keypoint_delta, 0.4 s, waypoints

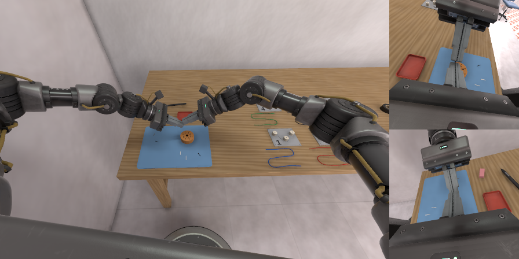R -37 460 430, -85 53 -5, -5 0 100, 1. L -59 479 429, 84 54 4, 5 0 -100, 1. Camera 1360, 0 77 64, 100 0 0

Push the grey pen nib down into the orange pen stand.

R500499500500501506501501497 L500500500501500487500500511
